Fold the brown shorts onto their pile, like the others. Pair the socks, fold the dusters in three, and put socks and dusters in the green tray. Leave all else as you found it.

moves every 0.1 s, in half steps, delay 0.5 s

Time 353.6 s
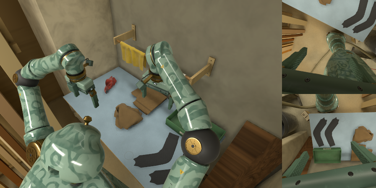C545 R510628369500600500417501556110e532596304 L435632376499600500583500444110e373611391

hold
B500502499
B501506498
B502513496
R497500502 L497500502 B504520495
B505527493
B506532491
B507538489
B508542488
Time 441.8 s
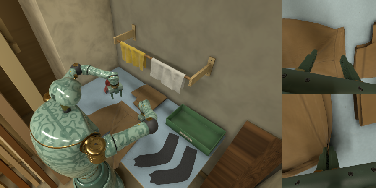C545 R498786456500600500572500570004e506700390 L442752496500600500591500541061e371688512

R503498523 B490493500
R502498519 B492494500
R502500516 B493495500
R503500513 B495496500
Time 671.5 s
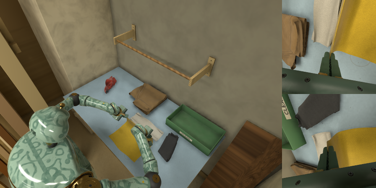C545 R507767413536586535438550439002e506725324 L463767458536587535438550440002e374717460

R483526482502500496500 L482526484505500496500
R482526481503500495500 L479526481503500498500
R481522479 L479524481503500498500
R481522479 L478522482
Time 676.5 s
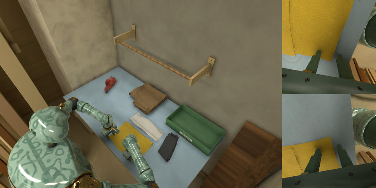C545 R475785382500600500429500430041e503733315 L434785424500600500428500430041e369725457

R499510498 L497510500
R499516498 L498516497
R499516498 L498516497
R499512498 L498512497
hold
R499504498498500501500
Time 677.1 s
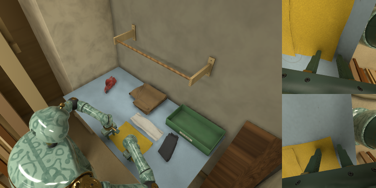C545 R475786383500600500429500430041e503733315 L434786424500600500428500430041e369725457

hold
hold
R501504502500500500495 L501504502498500501495
R502504503498500501490 L502504503498500501490
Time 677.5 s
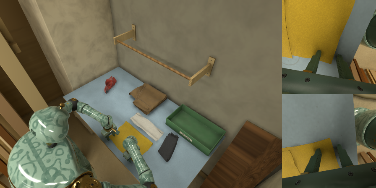C545 R475788382501600500429501430041e502735315 L434788424501600500428501430041e369726457

R505504503498500501500 L504504505
R505504503498500501493 L504504505498500501493
R507504505 L505504506
R507504505500500500495 L504504505500500500495
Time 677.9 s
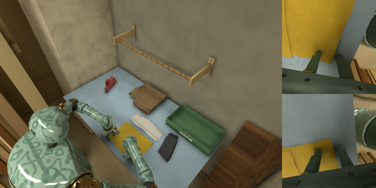C545 R475788382501600500429500430041e502735315 L434788424501600500428501430040e369726457

R507504505 L504504505
R505504503500500500495 L504504505501500502495
R505504503 L507504505
R505504503498500501496 L507504505498500501496
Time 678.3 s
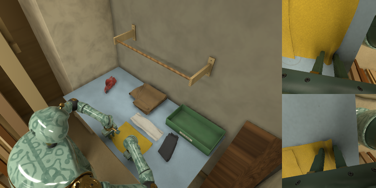C545 R476788383500600500429500430024e502734315 L435788425500600500428500430024e369726457

R507504505 L505504506
R505504503 L504504505
R504504502
hold
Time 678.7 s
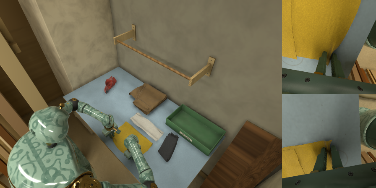C545 R477788384500600500429500430013e502734316 L436788426500600500428500430013e370726457

hold
hold
hold
R502504499500500500495 L500506503500500500495
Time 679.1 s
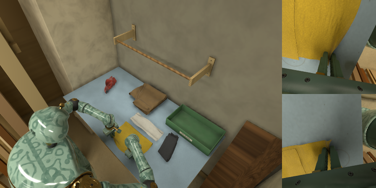C545 R478788385500600500429500430008e502734317 L437788427500600500428500430008e371726456

hold
hold
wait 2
R500504500500502500490
hold
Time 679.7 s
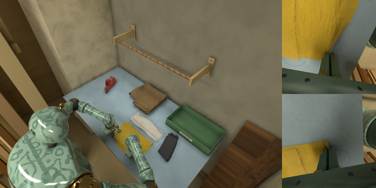C545 R478788385500600500429500430002e502734317 L437788427500600500428500430002e371726456

hold
R502494499 L500496503
R504484502 L502484503
R507472505 L508472507
R509464508 L510464510
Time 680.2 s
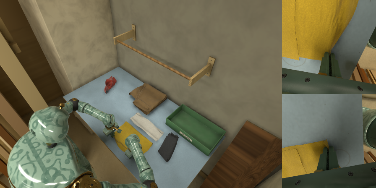C545 R478788385500600500428500430002e502734317 L437788427500600500428500430002e371726456

R512462511498500501500 L513462513498500501500
R514466514497500502500 L515464516497500502500
R518468516495500504500 L518468519497498505500
R522470518495500504500 L519472521497500505500
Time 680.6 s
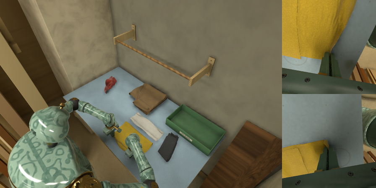C545 R479786386500600500428500430002e503733317 L437786427500600500428500430002e371725457

R522474521497500505500 L522476521495500504500
R523480523495500507500 L523482523494500505500
R527486524495500507500 L524484527495500507500
R528490526495500507500 L526488526495500507500
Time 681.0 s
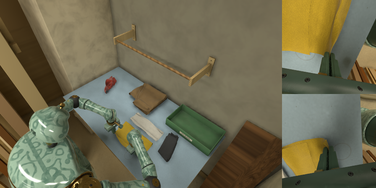C545 R481779388499600498428498430002e505728320 L440779430499600498428498430002e373720458

R527494524492500506500 L526494526494500505500
R526498526492500506500 L526500526492500506500
R526506526493500508500 L524506527493500508500
R527512524493500508500 L526512526493500508500
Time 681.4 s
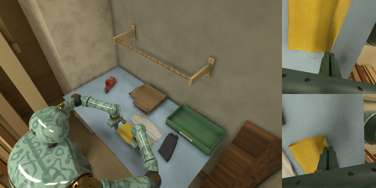C545 R486774393495600494429492430002e506724324 L445774435495600494429492430002e377717459

R526516523492500506500 L526516523493500508500
R522518521494500505500 L523518523493500508500
R521522519493500508500 L519522521493500508500
R519526518493500508500 L519526518493500508500
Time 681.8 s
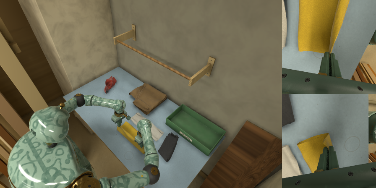C545 R492773399489599489429485431002e505721331 L451773441490599489429485431002e383715457

R517530515492500509500 L517530515492500509500
R514532512491500507500 L513530513492500509500
R509526508492500506500 L507526509493500508500
R504518505495500504500 L504520505497500505500
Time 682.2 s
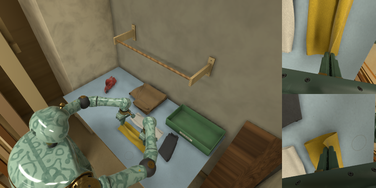C545 R498777405483597483431476432002e499721342 L456778447483597483431476432002e394716451

R503510500 L501510502
hold
R500500500500500500500 L500498500500500500500
hold
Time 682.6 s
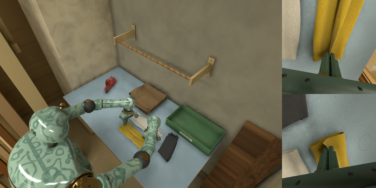C545 R501784408476594477433467434002e491720352 L460784450477594477432467434002e404717442

hold
R499498498
hold
hold
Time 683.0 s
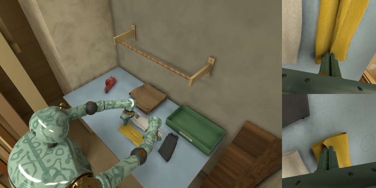C545 R502785408476594476433466434002e489720354 L460785450476594476433466434002e406718440

R501498502503500498516 L501498502503500498516
R507496505507500492520 L505496506507500492519
R513498513513500484500 L513498513513500484500
R521500519519500479500 L521502519519500479500
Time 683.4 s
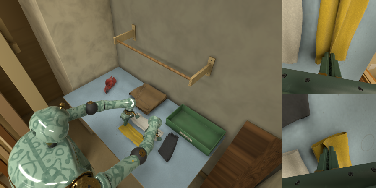C545 R502785408476594476433466434002e489720355 L460785450476594476433466434002e407718440

R524500524521500478500 L524500524521500478500
R527496524521500478500 L524496524521500478500
R519486518519500482500 L518486516518500481500
R509474508516500485503 L509476508516500485503
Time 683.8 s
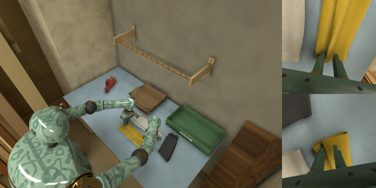C545 R503785409480596479432471433022e490720353 L461785451479596479432471433021e405718442

R501464502513500487500 L502464503513500487500
R500460500510500490504 L500458500510500490503
R498458501510500490500 L498458501510500490500
R498460501510500490500 L498462501510500490500
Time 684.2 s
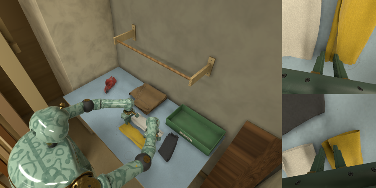C545 R508784414495600494429492430022e495722347 L466785456494600494429492430021e399718446

R494464499510500490500 L494464499510500490500
R492464499510498490505 L493464498510500490505
R489464496510498490500 L489464499510500490500
R488464497510500490503 L486464498510500490503
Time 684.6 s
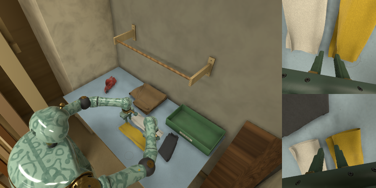C545 R508777414504600503428505430028e500721341 L467777457503600503429505430028e393716451

R485464497510500490500 L483464495510500490500
R482464497510500490503 L483464495510500490503
R481466495510500490500 L481466495510500490500
R479468493510500490500 L479468496510500490500
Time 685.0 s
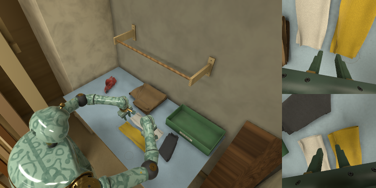C545 R507768414513598512430517431033e504719335 L465768457512599512430517431033e386713456

R482472494508500491500 L481474495508500491500
R486480496506500495500 L485480497506500495500
R493490498 L493488498503500498500
L497496500
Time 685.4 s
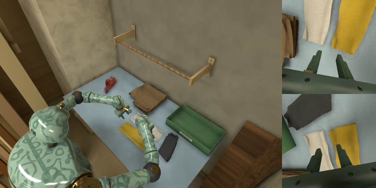C545 R503761413520596519432528433039e506717332 L462761456520596519432528432039e379710460

hold
hold
hold
hold
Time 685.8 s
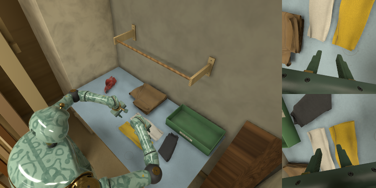C545 R501757412524594524433534434039e507716330 L458757455524594524433534434039e375709462

B503501502
B506503505
B509505507
B511507509
B513508511
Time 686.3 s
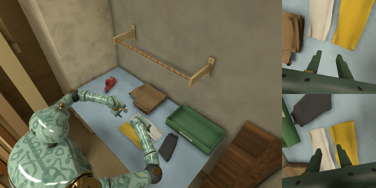C545 R501757412524594524433534434039e507716330 L458757456524594524433534434039e375708462

B515509512
B517510513
B519511515
B521512517
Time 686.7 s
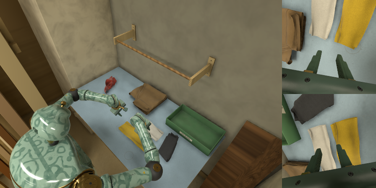C545 R500757417524594524434534433039e508716334 L457757460524594524434534433039e374708464

B522513518
B523514519
B524514519
B525514520
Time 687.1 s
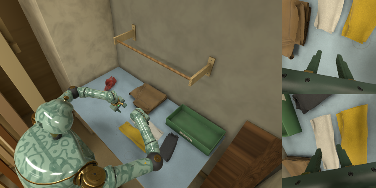C545 R499757429523594525436534431039e510716345 L455757470523594525437534431039e371708471

B525515521
B525516521
B525515520
B526515521
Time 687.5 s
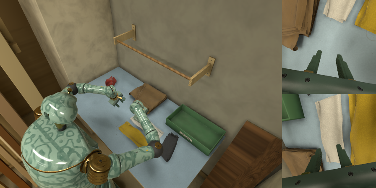C545 R497757446521594526440534427039e512716362 L450757484522594526441534427039e367708480

B526515521
B525515520
B523514519
B522513518
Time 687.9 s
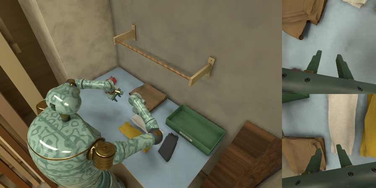C545 R493757465520594527445534424039e513716382 L444757500520594527445534424039e361708491

B521512517
B519511515
B517510514
B516509512
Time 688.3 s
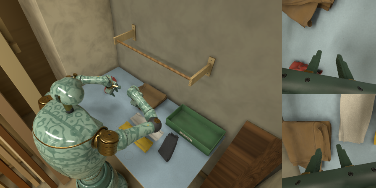C545 R488757483518594528450534421039e513716402 L437757515518594529450534420039e355708501

B514508511
B512507509
B509506507
B506504505
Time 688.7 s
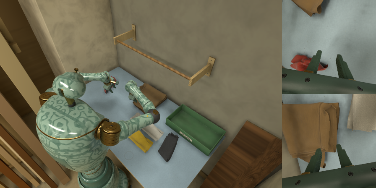C545 R483757497517594529453534418039e512716418 L431757527517594529454534418039e349708509

B504502504
hold
hold
hold
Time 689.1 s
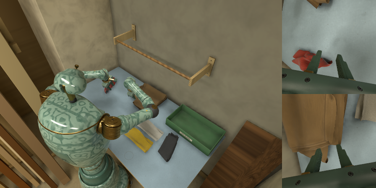C545 R479757507516594530456534417039e511716431 L426757535516594530457534417039e344708516

hold
hold
hold
R487500503501504504500 L497498510502508503500
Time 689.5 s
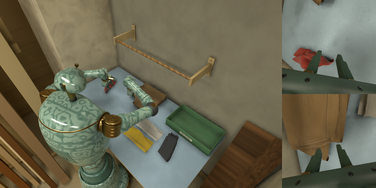C545 R479757509516594530457534416039e510716433 L425757537516594530457534416039e344708517

R472502510505510509500 L493496521505516506503
R456504515508516514500 L491496533507522509500
R445504518509518518500 L488496540507528512500
R444504519508520519500 L488494543508532514500
R442504521508520519500 L488494543510532513500
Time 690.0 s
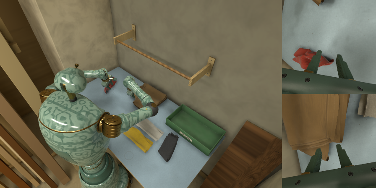C545 R479757509516594530457534416039e511716433 L425757537516594530457534416039e344708516

R442504521511520520500 L489494544510532513500
R442502521511520520500 L487496544510532513500
R442504521511520520500 L489494544511532514503
R444504519511520520500 L488494543511532514500
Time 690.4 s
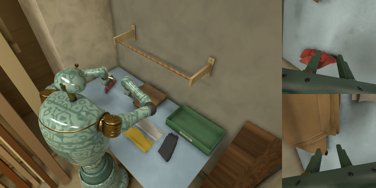C545 R470758512510594533445533423039e507718435 L423756543514594532442534426042e343708517

R444504519509520518500 L488494543510532513500
R444502519509518518500 L488494543508532514500
R442504521511518520500 L489494544508532514500
R445504521511520520500 L489494544510532513500
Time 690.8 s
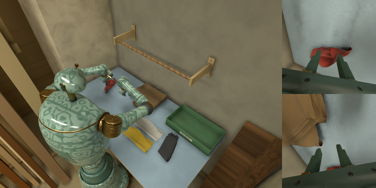C545 R457759517501592539428527436039e500722440 L421755554514592536421532447042e343708517

R444504519508520519500 L488494543510532513503
R444502519509520518500 L488494543510532513500
R444502519511520520500 L491494543510532513500
R445502521511520520500 L491494543510532513500
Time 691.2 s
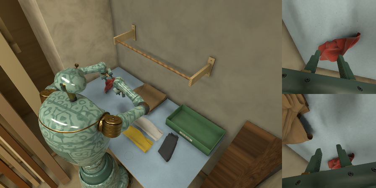C545 R444760521494589545416520449039e494725442 L418754563513591539408526470045e343707517

R445502521511520520500 L491494543510532513500
R444502519511520520500 L488494543510532513500
R444502519511520520500 L488494543511532514500
R447502520509518518500 L490494542510532513503
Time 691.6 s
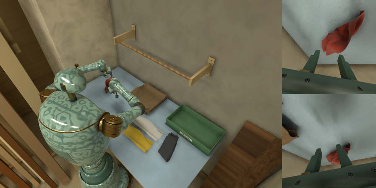C545 R432761525489585552408510463039e486729445 L416753573514590542402518494048e344707517

R457502516507514515500 L493494533509526511500
R469500509506512511500 L496496524506518508500
R483498504 L497496512504510505500
R494500499501502502500
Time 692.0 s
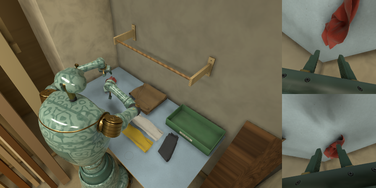C545 R422761529485580559403499476039e480733446 L414752581516588544402510515048e345707517

hold
hold
hold
hold
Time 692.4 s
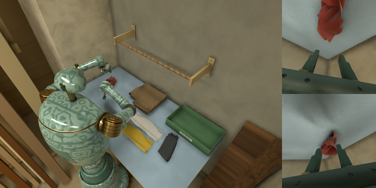C545 R413761533484575564401489488039e472735447 L413752589517587547406501534051e347706517

R498508504502498499500 L500508500499500496497
R495516509 L498518501495502491495
R490526513504496499500 L495526504494502487500
R490532516506496498497 L494532505495502484500
R490536516506496498500 L494536502493502482500
R488536517506496498500 L494536502493502482496
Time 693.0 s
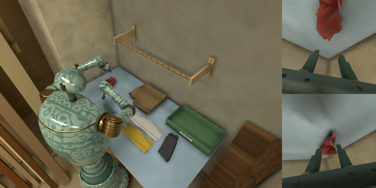C545 R412762533484574565401489488039e471736447 L412752590518587547406500535051e347706517

R489536519506496495500 L494536505493502482500
R490534516506496495500 L495536504492502483500
R492528512504496499500 L495528504494502487500
R493520508503496500500 L497518502497502490500
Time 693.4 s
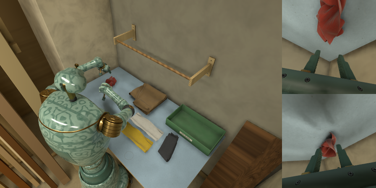C545 R410768536483573567402490486036e468737447 L412758591527586543408511536046e344710516

R498510504 L497508500
R498502501502500499500 L499502498
hold
hold
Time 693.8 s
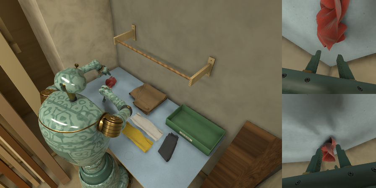C545 R408775540483571569402493483036e465737447 L410765591537585538410523537042e343714515

R498500501 L504504502500500500497
R497502505500500500497 L508510507500498497500
R495504509 L510514513
R492506512 L511518514500498497495
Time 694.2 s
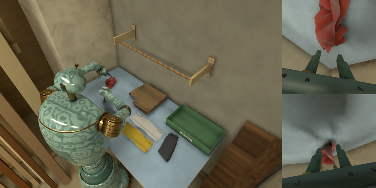C545 R407778541482570570402494481036e463738447 L410767592541583537411528537042e343716514

R490508513 L514520514500498497500
R491510515 L513520513502496496500
R492512516 L513520513
R492514516 L512520511502498499500
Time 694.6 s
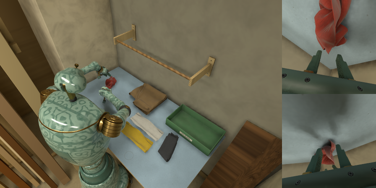C545 R407778542482570570402494481033e462737448 L411769593542583537411529536039e346716514

R492514516 L512520511502498499500
R495516517 L509518508
R498514514 L507516505
R497510510 L506512501e568476489
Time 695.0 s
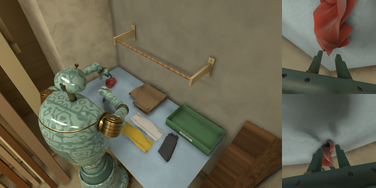C545 R405780546482569570402494481033e457735449 L414774596543582538411530535034e354717514

L503506498500500500500e554480490
R500500500 Le522490495
L497500500
hold
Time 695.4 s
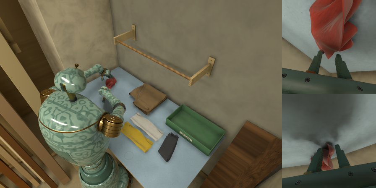C545 R403784549482570570402494481033e452733451 L416778598543581539411531534034e362717513

hold
hold
hold
R500500500500500500493 L500498500500500500492
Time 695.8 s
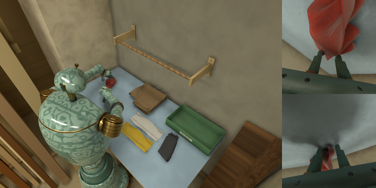C545 R403785550482569570402494481033e450732451 L417779599543581539411531534034e371713511

hold
hold
hold
R499498498500500500494 L499498498500500500494
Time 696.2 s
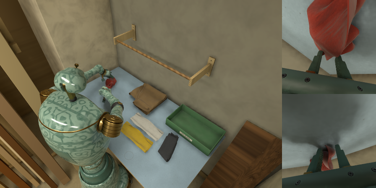C545 R403785550482569570402494481033e450732451 L416780599543581539411531534034e371714511

hold
hold
hold
R500498500500500500494 L502498499500500500493
